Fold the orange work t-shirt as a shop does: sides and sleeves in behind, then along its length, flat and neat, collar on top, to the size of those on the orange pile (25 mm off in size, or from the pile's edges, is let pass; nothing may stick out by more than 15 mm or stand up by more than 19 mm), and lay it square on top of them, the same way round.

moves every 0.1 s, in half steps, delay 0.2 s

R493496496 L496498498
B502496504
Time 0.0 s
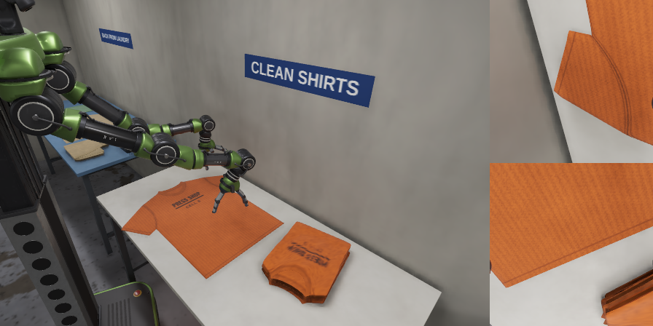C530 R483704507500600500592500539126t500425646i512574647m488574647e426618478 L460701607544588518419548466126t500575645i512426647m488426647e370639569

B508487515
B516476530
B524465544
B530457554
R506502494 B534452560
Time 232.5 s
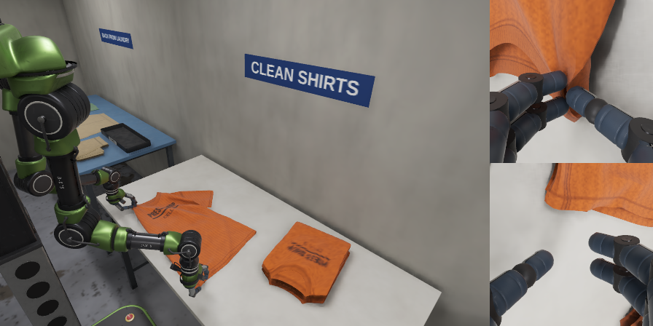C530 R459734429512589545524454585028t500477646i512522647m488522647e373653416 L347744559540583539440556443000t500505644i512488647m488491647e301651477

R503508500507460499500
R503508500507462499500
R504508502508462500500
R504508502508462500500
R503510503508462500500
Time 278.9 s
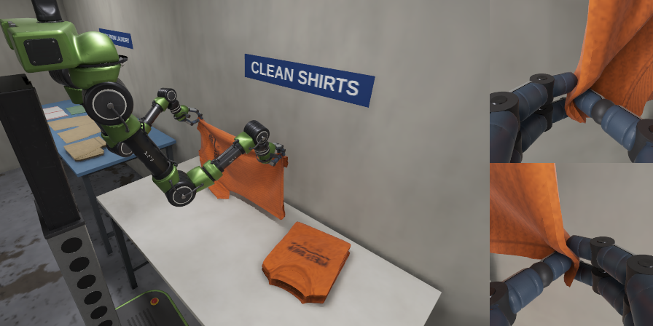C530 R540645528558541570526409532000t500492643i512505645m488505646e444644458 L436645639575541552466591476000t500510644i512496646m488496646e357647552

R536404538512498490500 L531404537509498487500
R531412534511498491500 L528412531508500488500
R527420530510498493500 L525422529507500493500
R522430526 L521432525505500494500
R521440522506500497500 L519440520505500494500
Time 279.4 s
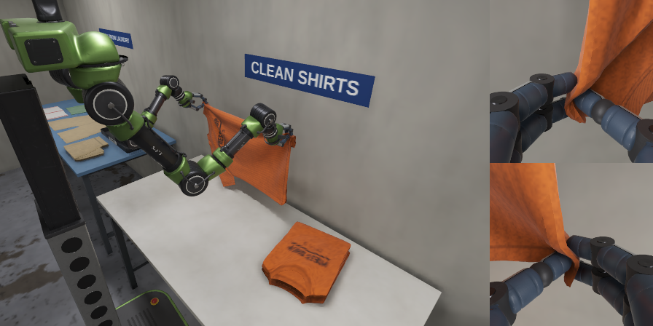C530 R548626537559531574520405525000t500492643i512505645m488505646e454637464 L443626647577532555474595482000t500510644i512496646m488496646e364642561

R516452518504500496500 L515450516
R512462514 L512460514
R507472510503500497500 L507470510501500496500
R504480504 L503480506
R501488501 L501488501
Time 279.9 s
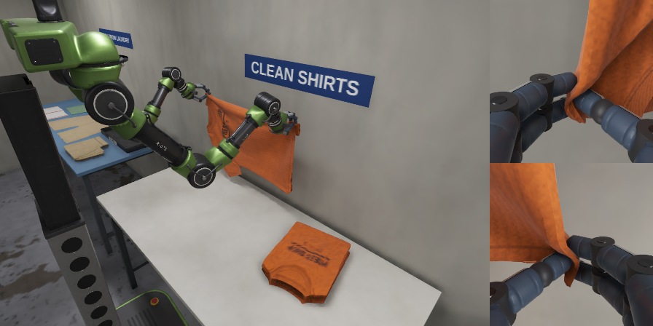C530 R551617541560528575517404522000t500492643i512505645m488505646e459633467 L447617651578528556477596484000t500510644i512496646m488496646e368638567

hold
hold
hold
hold
hold
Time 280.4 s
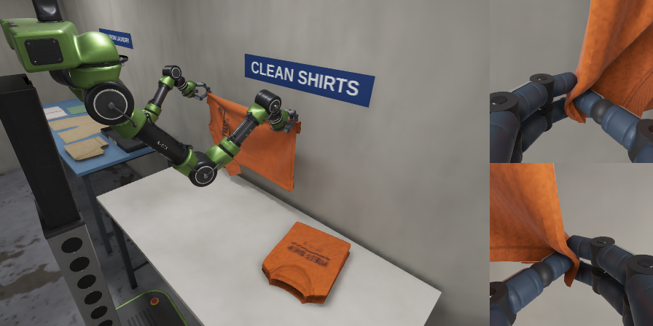C530 R552616541560528575517404522000t500492643i512505645m488505646e459632468 L447616651578527556478596484000t500510644i512496646m488496646e369637568

hold
R497496497 L494496497
hold
hold
L497498497
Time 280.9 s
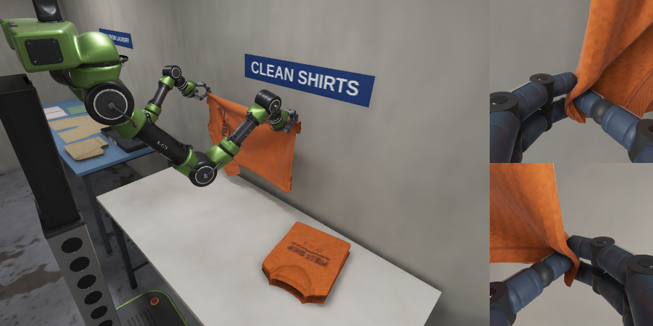C530 R552615541560528575517404522000t500492643i512505645m488505646e459632468 L447615651578527556478596484000t500510644i512496646m488496646e368637568

R498498496
hold
hold
hold
R497498497
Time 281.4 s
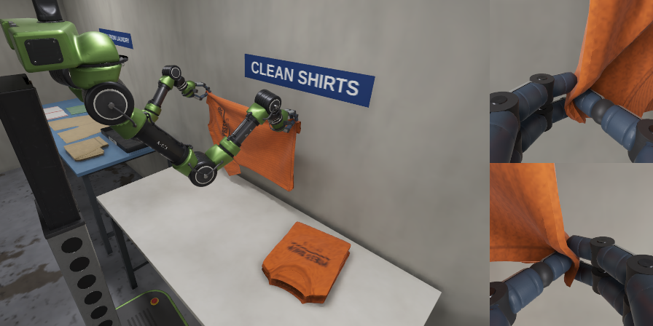C530 R552615541560528575517404522000t500492643i512505645m488505646e459632468 L447615651578527556478596484000t500510644i512496646m488496646e368637568

hold
hold
hold
hold
hold
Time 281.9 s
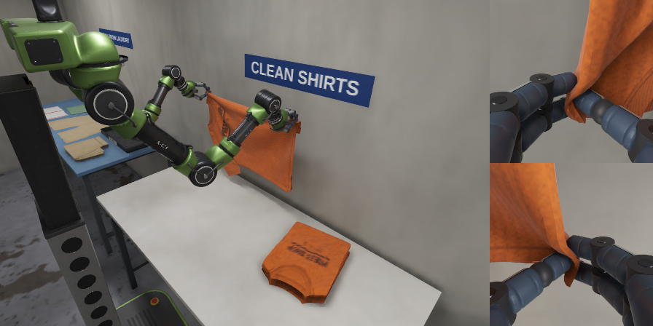C530 R552615541560528575517404522000t500492643i512505645m488505646e459632468 L447615651578527556478596484000t500510644i512496646m488496646e368637568

hold
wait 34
L499498499
R501498499 L503498500 B499500501
R504498498 L506498503 B497499501
R507498501 L510498504 B495499501
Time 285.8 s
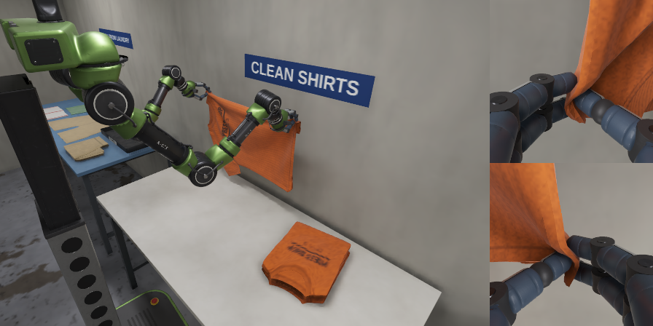C530 R552615541560528575517404522000t500492643i512505645m488505646e459632468 L447615651578527556478596484000t500510644i512496646m488496646e368637568

R510496501 L513496504 B493499502
R513496501 L517496505 B492499503
R516496504500502500500 L522496509500502500500 B491498504
R520498505 L526498513 B489498504
R523498508500504500500 L532498516 B488498504
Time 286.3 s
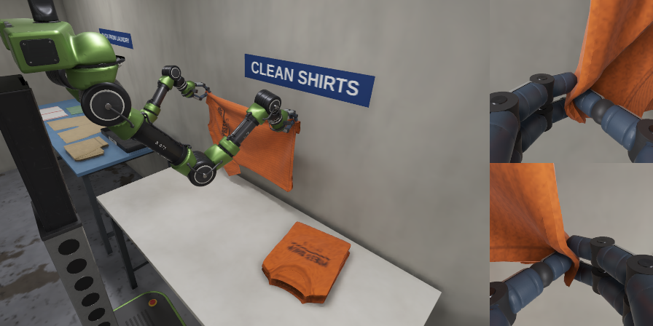C530 R551615541559528576517404522000t500492643i512505645m488505646e458631466 L446615651578527556478596484000t500510644i512496646m488496646e367636566

R526498508 L534498516500502500500 B487497504
R529498508 L537496519 B486497505
R531498508500502500500 L540496519500504500500 B485497505
R531496508501504499500 L541496518 B485497505
R530496509 L541496521501504499500 B484497506
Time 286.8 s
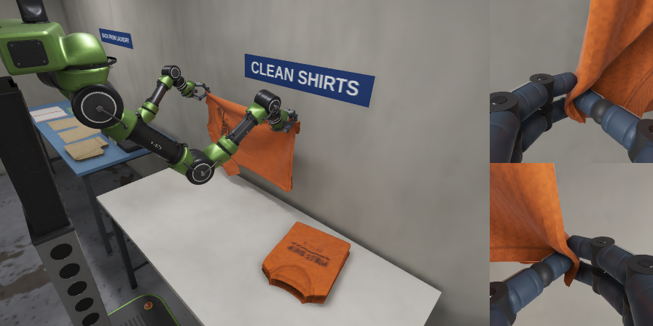C530 R551615541559528576517404522000t500492643i512505645m488505646e457627464 L446616651578528556478596483000t500510644i512496646m488496646e365632564

R533498509500504500500 L544498521 B484497506
R533498510 L544498524 B484497506
R534498511500504500500 L545498523500502500500 B484497506
R534498511 L547498521500504500500 B483497506
R532498510 L545496520 B484497505
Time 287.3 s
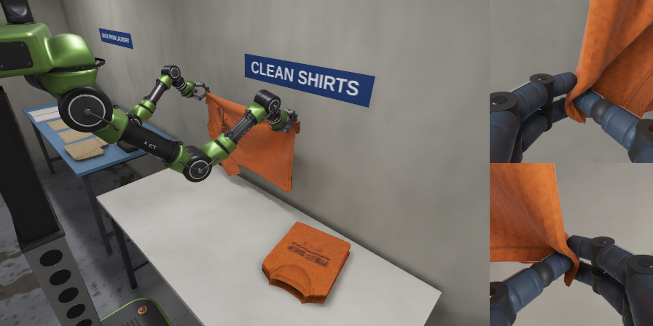C530 R551615541559528575517404522000t500492643i512505645m488505646e455623462 L446616651578527556478596484000t500510644i512496646m488496646e362626561

R531496509500502500500 L541498519 B484497505
R531498509500504500500 L541496519500502500500 B485497505
R531498509 L538498519 B486497505
R527498508 L536496518501504501500 B487497505
R527498508500502500500 L535498516 B488498505
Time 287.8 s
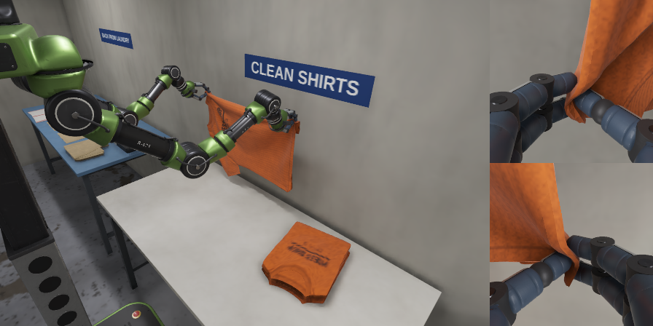C530 R551615541560528575517404522000t500492643i512505645m488505646e454618459 L446615651578527556478596484000t500510644i512496646m488496646e360620559

R522498506500502500500 L531498515 B489498504
R518496505 L525498512 B491498503
R515496505500502500500 L521498511 B492498503
R513498502500502500500 L518496508500502500500 B493499502
R510498502 L514498506 B495499502
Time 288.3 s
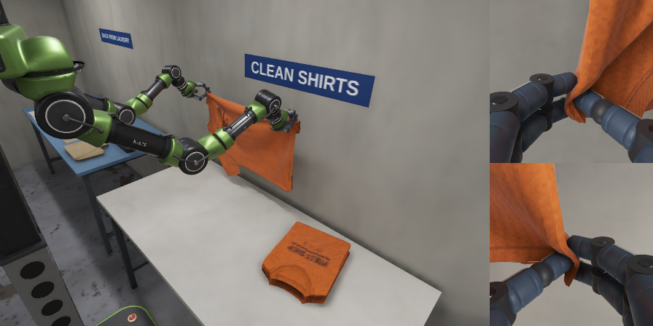C530 R551615541559528576517404522000t500492643i512505645m488505646e453613458 L447615651578528556477596484000t500510644i512496646m488496646e359614557

R506498500 L508496503 B497499501
R503498500
hold
hold
hold
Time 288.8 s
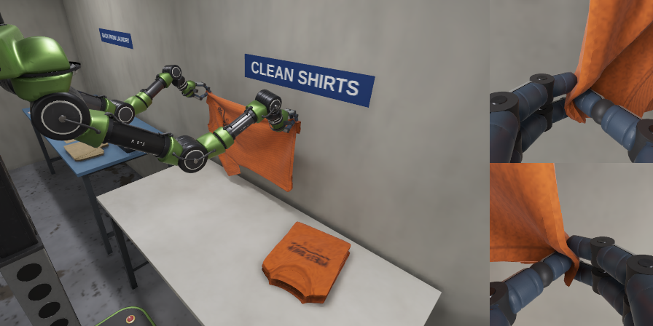C530 R552615541560528575517404522000t500492643i512505645m488505646e453612458 L447615651578528556477596484000t500510644i512496646m488496646e359612557

hold
hold
hold
hold
hold
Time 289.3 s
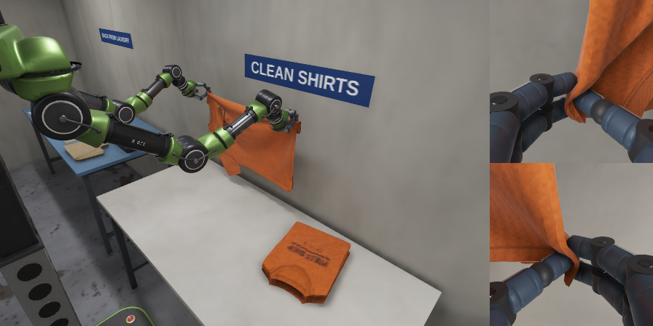C530 R552615541560528575517404522000t500492643i512505645m488505646e453612458 L447615651578528556477596484000t500510644i512496646m488496646e358612557

hold
hold
hold
hold
hold
hold
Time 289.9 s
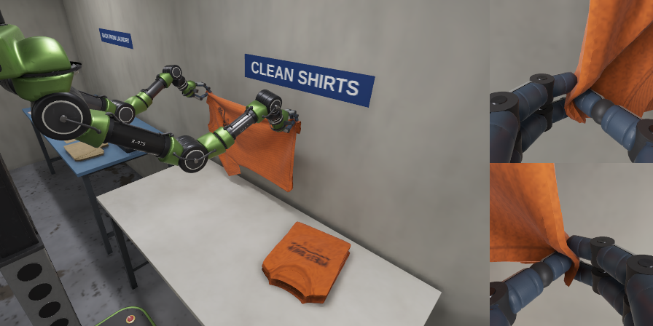C530 R552615541560528575517404522000t500492643i512505645m488505646e453612458 L447615651578528556477596484000t500510644i512496646m488496646e359612557

hold
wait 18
R496500496 L496500496
R495504494 L495504494
R490512493 L491512490
R486518488 L486520488
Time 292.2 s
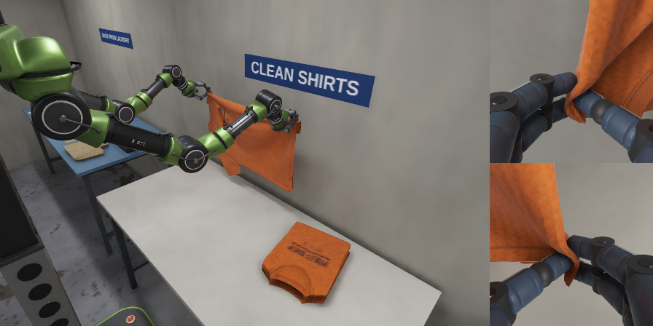C530 R552616541560528575517404522000t500492643i512505645m488505646e453612457 L447616651578528556477596484000t500510644i512496646m488496646e358612557

R482528484 L482528484
R478536479499500501500 L477536481499500501500
R473548473 L470546473
R466552469499500501500 L466552469
R459562461497500503500 L459562461497498503500
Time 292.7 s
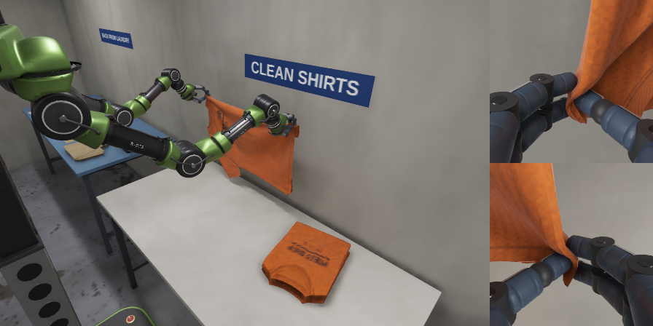C530 R549621539559528575518404522000t500492643i512505645m488505646e450618455 L445621649578529556477596484000t500510644i512496646m488496646e356618554

R454566456497500503500 L454568456497498503500
R447572448496500504500 L447572448496498504500
R443576444494502503500 L440576444497498506500
R437578441494502503500 L437578441497500506500
R436578439494502505500 L435578438495500507500
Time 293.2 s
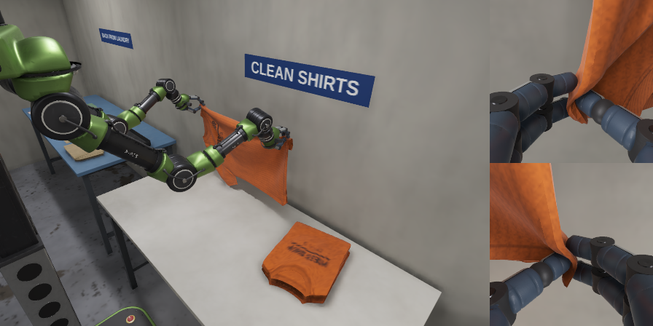C530 R541635531559531574520405524000t500492643i512505645m488505646e441630448 L436635641577531556475595481000t500510644i512496646m488496646e348630545

R435576438494502505500 L435578438495500507500
R433576436494500505500 L436576436495498507500
R433576436494500505500 L436576436495498507500
R433576436493500507500 L436576436494498505500
R435576438493502507500 L435576438493500507500
